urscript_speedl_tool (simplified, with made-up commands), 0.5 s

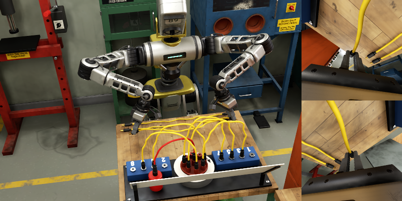R -139 1100 1299, -35 93 -12, -25 -22 -94, 14. L 329 1090 1355, 37 93 -4, -44 22 87, 14. Base. Camera 1168, -3 58 81, 100 6 0

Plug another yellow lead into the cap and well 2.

right: speedl(in_tool([0.103, 0.142, -0.069, 0.00, 0.69, 0.67]), a=5)
right: rq_move(255)
left: speedl(in_tool([0.199, -0.097, -0.133, 0.00, 0.69, -0.69]), a=5)
left: rq_move(255)
set_base([0.000, 0.000, 0.000])
